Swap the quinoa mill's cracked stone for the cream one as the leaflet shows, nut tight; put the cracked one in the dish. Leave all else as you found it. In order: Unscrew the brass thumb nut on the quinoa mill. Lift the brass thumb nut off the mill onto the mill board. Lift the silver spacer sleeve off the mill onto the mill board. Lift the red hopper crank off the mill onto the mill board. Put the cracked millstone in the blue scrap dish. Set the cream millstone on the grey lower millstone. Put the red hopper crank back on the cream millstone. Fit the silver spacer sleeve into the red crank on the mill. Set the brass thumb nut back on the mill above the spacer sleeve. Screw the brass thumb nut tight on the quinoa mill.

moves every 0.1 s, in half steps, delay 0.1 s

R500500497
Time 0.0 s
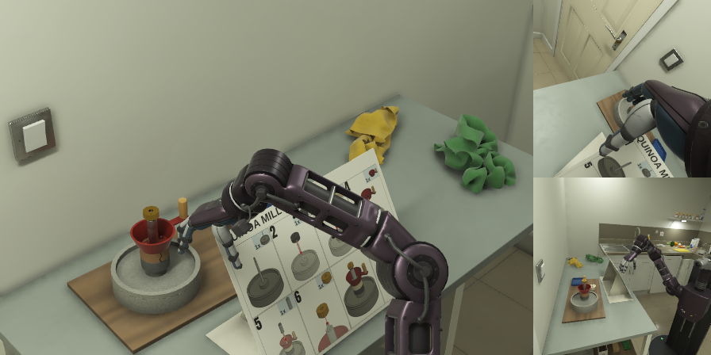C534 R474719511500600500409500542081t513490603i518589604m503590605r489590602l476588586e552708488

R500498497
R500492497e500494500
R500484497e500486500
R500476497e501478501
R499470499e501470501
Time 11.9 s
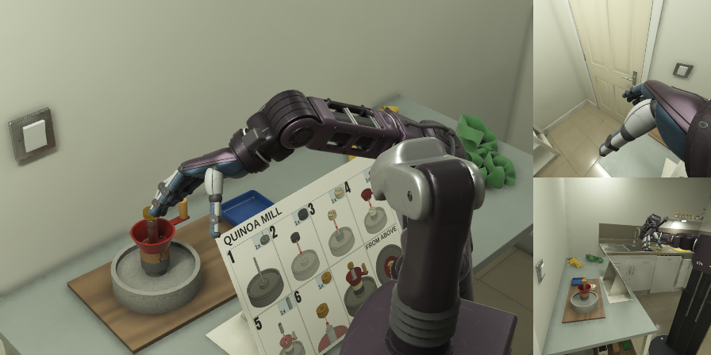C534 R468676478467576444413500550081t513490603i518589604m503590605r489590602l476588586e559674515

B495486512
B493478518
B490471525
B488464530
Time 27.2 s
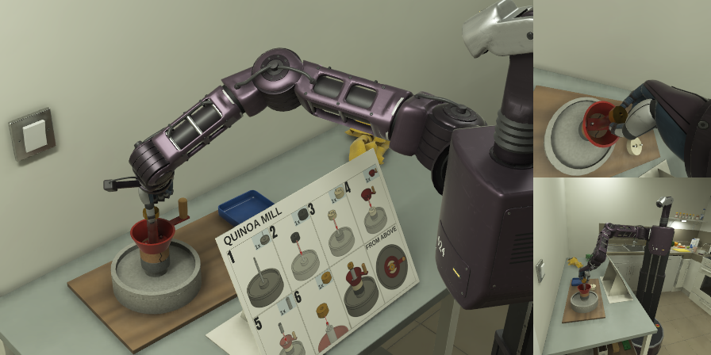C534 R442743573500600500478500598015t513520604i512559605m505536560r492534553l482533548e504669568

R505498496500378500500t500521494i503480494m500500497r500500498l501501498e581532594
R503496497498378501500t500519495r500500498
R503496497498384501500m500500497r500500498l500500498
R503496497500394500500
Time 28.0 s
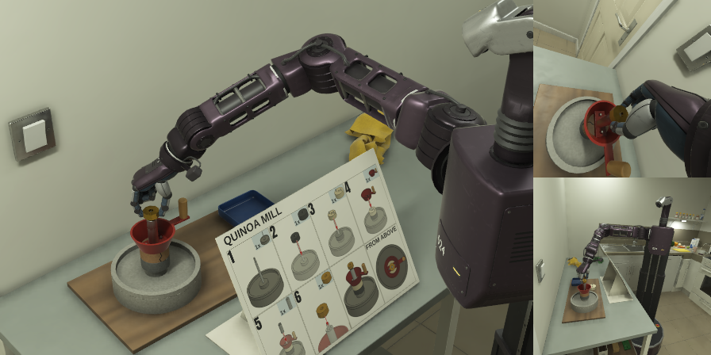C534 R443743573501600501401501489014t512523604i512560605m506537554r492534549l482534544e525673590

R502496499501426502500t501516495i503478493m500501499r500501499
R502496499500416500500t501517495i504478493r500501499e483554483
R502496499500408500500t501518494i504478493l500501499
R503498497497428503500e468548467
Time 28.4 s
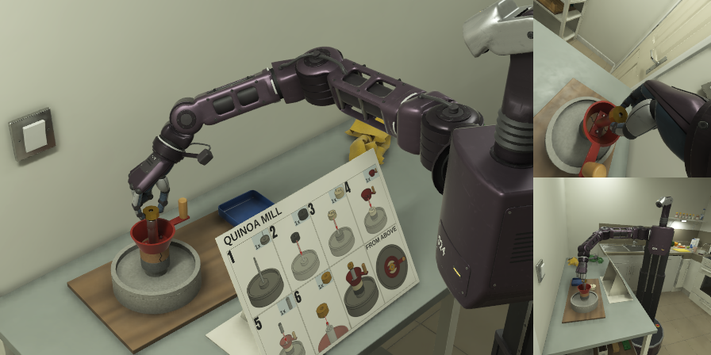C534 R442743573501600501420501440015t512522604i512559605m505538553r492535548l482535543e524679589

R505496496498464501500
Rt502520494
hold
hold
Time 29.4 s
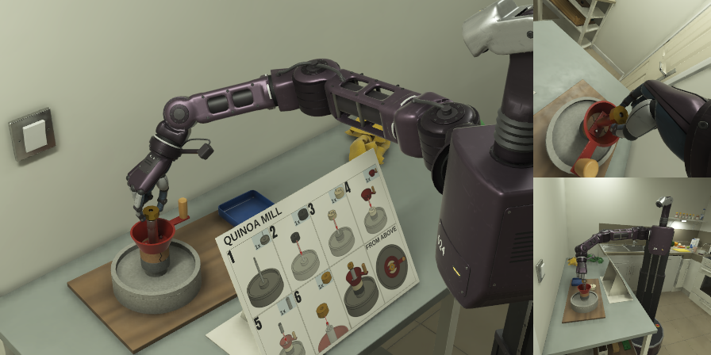C534 R443743573501600501421502438018t511519604i513562605m505538553r492536547l482535543e523683588

R502498496500582503500
R501498494498582501500
R501498494498590501500t501498500i500499500m500499504r500500501l500499503
R500498497500596500500m500498506r500499505
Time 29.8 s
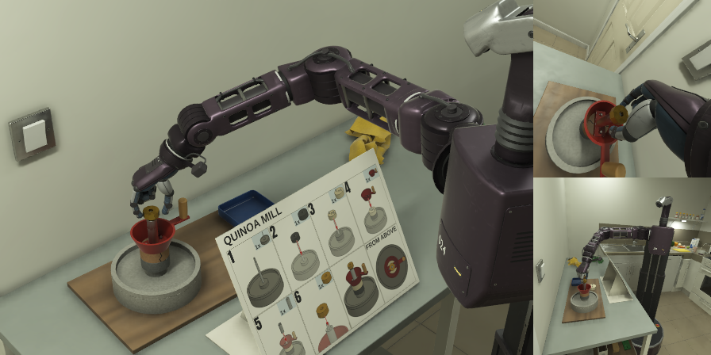C534 R443743573501600501400501490023t511516604i513564605m505538553r492536547l482535543e528679592

R499498498501606502500m500499506l500498505
R500498500501616502500m500500504e447506460
R499498498501622502500m500500503r500499502l501499502
R500500497502622499500t501503501i500496500m500500503r500499503l501500503e421486428
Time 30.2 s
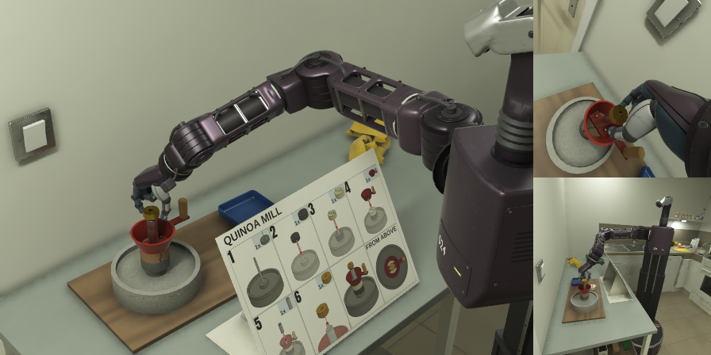C534 R443743573500600500418501557023t512514604i513564605m505537559r492535552l482533548e522680587

R502502496500614497500t501505501i500495500e415460415
R500498497502604499500t501505500i500495500
R502494499502588499500t501505500i499500500
R504492499502554499500t500504499i500494499l500500499e458470436
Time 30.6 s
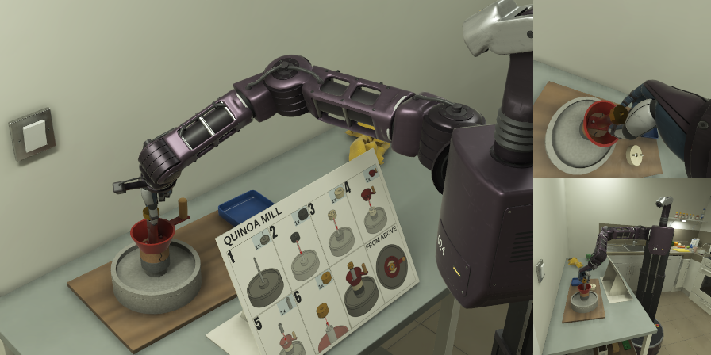C534 R442744573500600499480501598018t512518605i513561606m506537562r492534555l482533550e507675572

R503492500500510500500t501511497i502486496m500500498r500501498l500500498e488476479
R503496500500450500500t502518495i503479494m500500497r500500497e520476530
R504498499500404500500t502519494l500500498
R505498496500380500500t502521494i503480494m500500497r500500498l501500498e571502594
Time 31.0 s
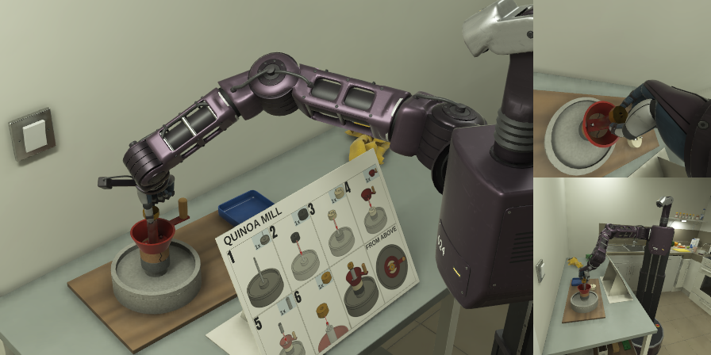C534 R442743573500600500491500600015t513520604i513558605m506537560r492534553l482533549e504669567

R505498496500378500500r500500498e580528595
R503496497500378500500m500500497r500500498l500500498
R502496496498382501500t501519494i502479493r500500498l500500498
R502496496498392501500e555516545
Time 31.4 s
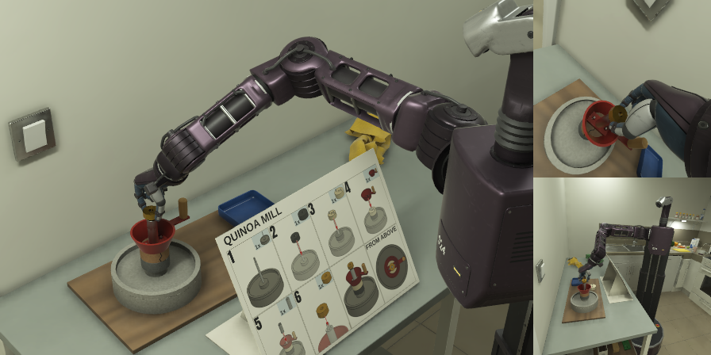C534 R443743573501600500422501562014t514521604i514559606m506537557r492534551l483533547e518671584

R503498497498404501500t501518494m500500498r500500498l500500498
R503498497498414501500
R503496497498420501500t502517495i502480494m500500498r499501498l500501499
R503496497501426502500
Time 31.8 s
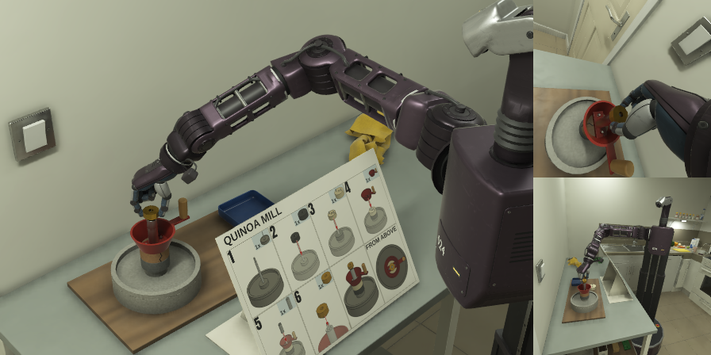C534 R443743573501600500400501499014t513522604i513559605m506537555r492534549l482533544e525673590

R502496499501428502500e495534494
R502496499500418500500t501516495i503481494m500501499r500501499l500501499
R502496499499408498500t500515496i503483495e465556467
R503496497498422501500t500508498i502491498
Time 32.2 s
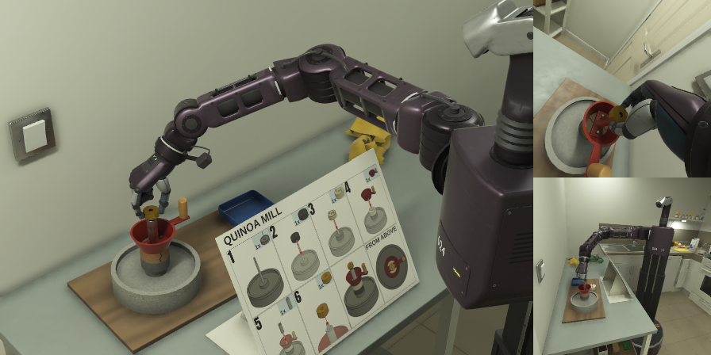C534 R442743573501600501413501450014t514521604i512559605m506537553r491535547l482534544e524679589

R505498496497456503500t499500500i499500500m500499501r500499501l500499501
R505496496500504500500t500498500i500502500
R504498499502550499500t500497500i500504500
R504498499502580499500t500495500i500505500m500500502r500500501l500500501
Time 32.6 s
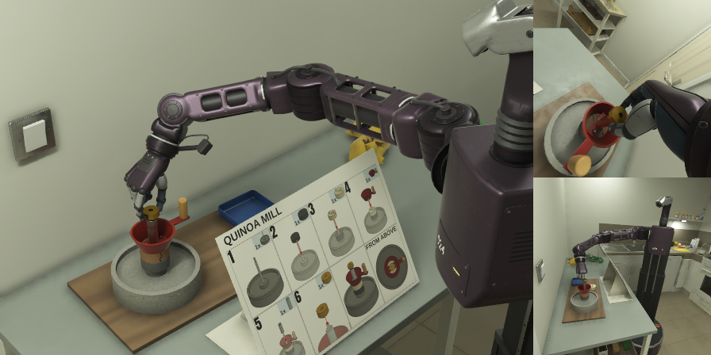C534 R442743573500600500434500425017t513519605i512560605m506537554r492534548l482534544e520684585

R504498499501586502500i500504500m500500505r500499502l501499502
R503498495500584503500t499497500i500501500m500500505r500500504l501499504
R502498493498580501500m500500505
R501498494498584501500m500500504r500500502l500500503
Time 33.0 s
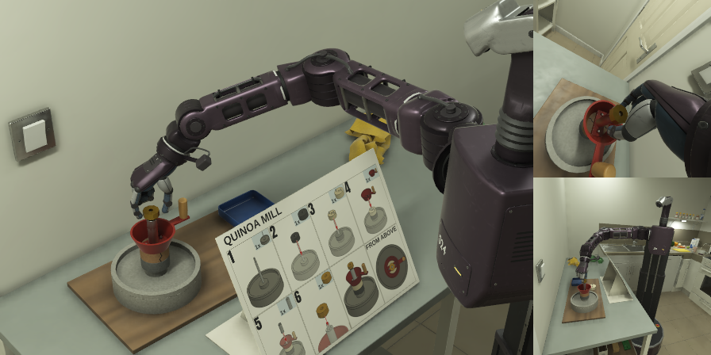C534 R443743574501600501405501470024t513514604i512565605m506536558r492533550l482533546e527680591

R500498497500592500500r500500502
R499498498501602502500
R499498498501612502500r500500502l500500501
R500498500500620500500r500500502
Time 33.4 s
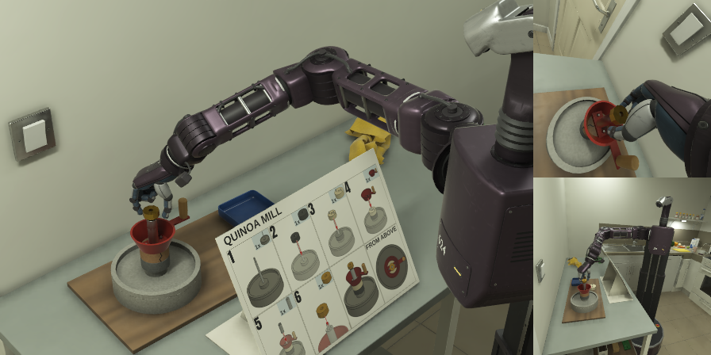C534 R443743573501600500405501530024t513514604i512564605m506536562r492534553l482533549e525679590

R502500499502624499500e428498437
R502504496500620497500t500505500i500495500e417470420
R502500496502610499500
R502496499502600499500t500505500i500494500
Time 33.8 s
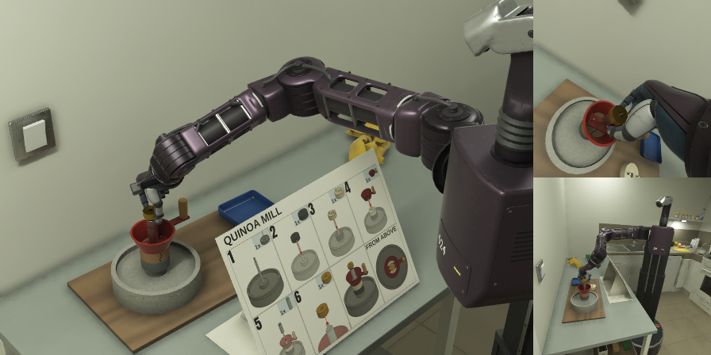C534 R443744573500600499455501590022t513515604i512563605m506536562r492534555l482533550e513679579

R503494500502570499500t500504500i500499500
R502490499503536500500t500503499i501494499e472474453
R504494499502478499500t501511498i502487497m500500498r500500498l501500498e503474503
R503496500502424499500t501512497i502485496m500500497
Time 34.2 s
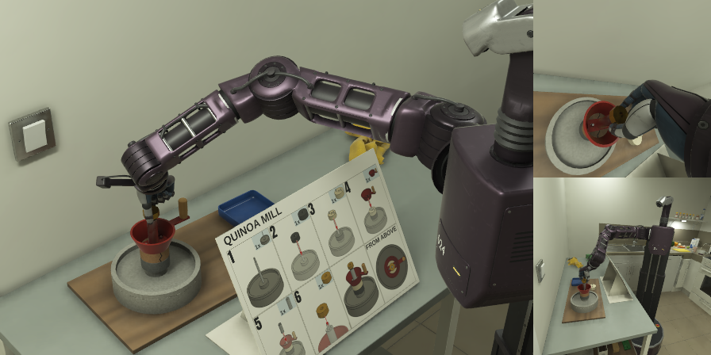C534 R442743573500600500503500600017t513519605i512561606m506536562r492534555l482533550e503671565

R504498499499390498500i502487497r500500497e562492586
R505498496497380500500t500509498i501491498m500500497l501500498e581518599
R503496497498378501500t500511497i501489497r500500498
R503496497501376502500t500513497i502485496m500500497r500500498l500500498
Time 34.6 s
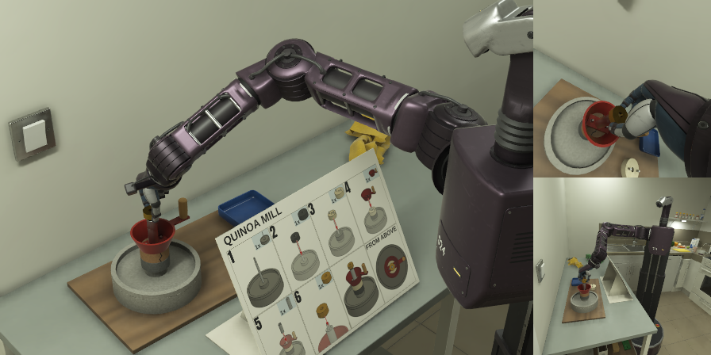C534 R442743573501600500445501583015t514520604i513559605m506536559r492534552l483533547e512669578

R503496497501386502500t500515496i503483495r500500498l500500498e563518555
R503496497498398501500t500517495i503481494m500500497r500500498
R503496497498408501500i503479494r500500498l500501498
R503496497498416501500t501517495m500500498r500501498
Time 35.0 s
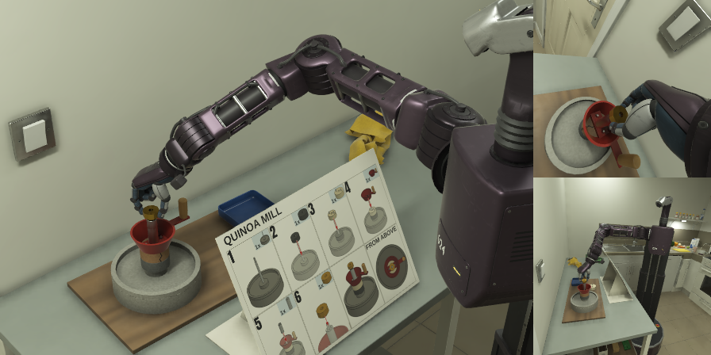C534 R443743573501600501402501521014t513521604i512560605m506537555r492533550l482533545e524673589

R502496499498424501500m500501498
R502496499500428500500l500501499
R502496499501422502500e492546491
R502496499500414500500r499501499
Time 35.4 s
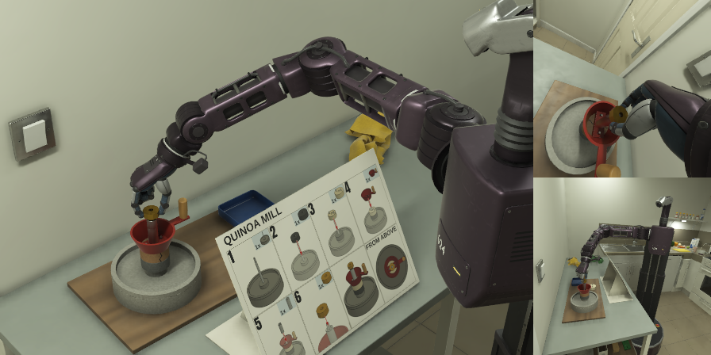C534 R442743573501600501405501468015t513521604i512559605m506537553r492534548l482534543e525675590

R504496499498410501500e461554465
R503496497498438501500t500516495i503481494
Ri503483495r500501499
Rt500512497i503486496
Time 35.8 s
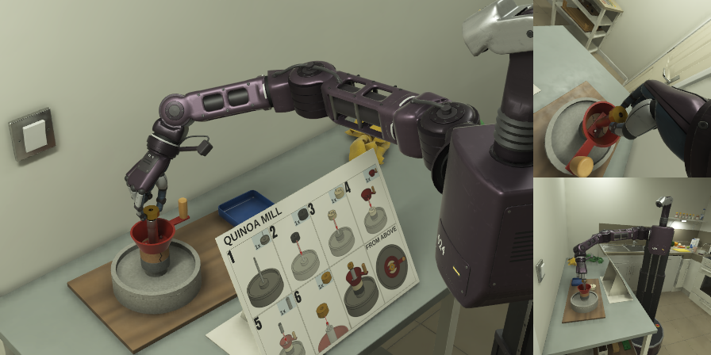C534 R442743573500600500435500424015t513521604i512559605m506538553r491535547l482535543e520684585

Rt499508498i502491498
Rt500511498i502488497
Rt500506499i501493499
Rt500501500i500499500
R504496499500518500500t500498500i500502500
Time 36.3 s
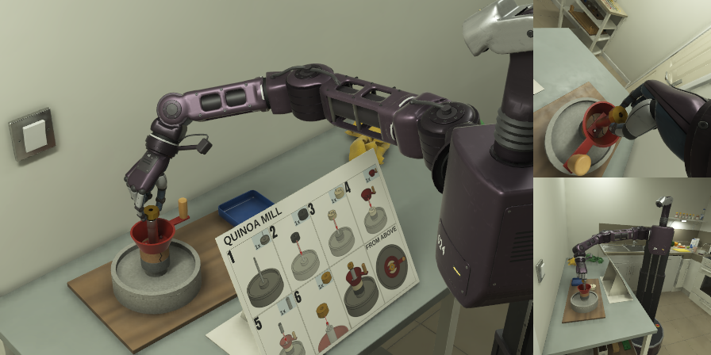C534 R442743573500600500436500423016t513520604i513559605m506538553r491536547l482535543e519684585

R504498499500552500500t500496500i500504500
R504498499501580502500t500496500
R505496496501588502500
R503496495498584501500t500498500m500500502r500500501l500500501
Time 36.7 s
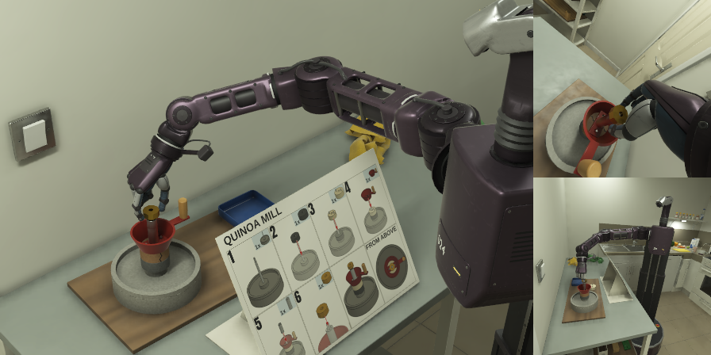C534 R442743574501600501416501445021t512517604i513563606m506538553r491536547l482535543e525682589

R502498493498582501500
R501500494500586500500
R500498497500594500500m500499503r500500501l500500502
R499498498500604503500m500499504r500500501l501498504
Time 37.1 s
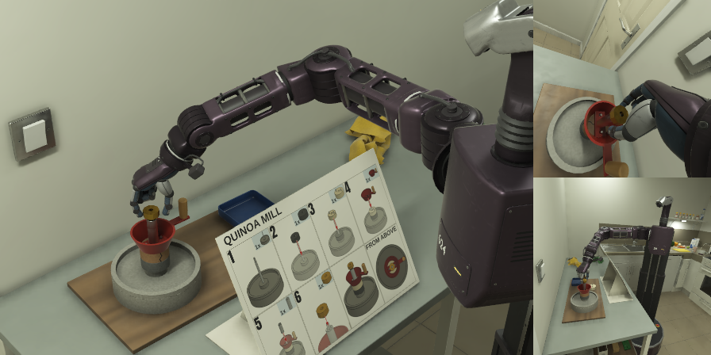C534 R443743573501600501400501499023t512515604i513564606m506537554r492536548l482535544e528679592

R499498498501612502500m500499504r500500501l501498503
R499498498501620502500r500500501e441506453
R502500499502624499500m500500502r500498503l500500501e428496437
R500502497500618497500t500505500i500494500m499500504r500498506l500500503e417472420
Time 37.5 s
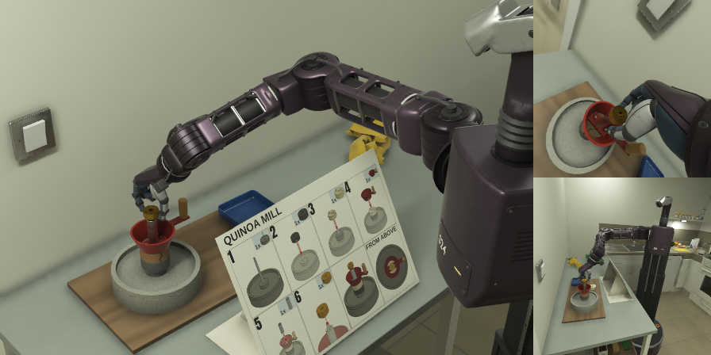C534 R443743573500600499425501566023t512515604i513564606m506536559r492536549l482533547e520680586

R502500496500608497500
R502494499502600499500t500505500i500494500
R503492500503568500500t500501500i500496499e446458421
Rt501506499i501490498m500501499
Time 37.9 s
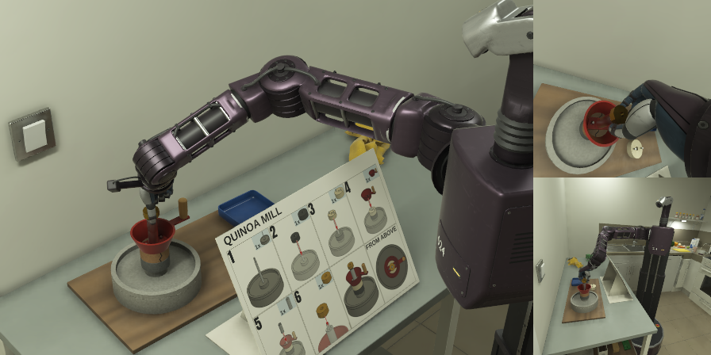C534 R443744573501600499489501599017t512519604i513561606m505536562r492533555l482533550e505674570

R502494499502472499500t502515496i502484495m501500497r500500498l500500498
R504496499499420498500t502520494i503479493l501500498
R504498499499388498500i503479493m500500497r500500497e562490586
R505498496498378501500m500500497l501500498e580518598
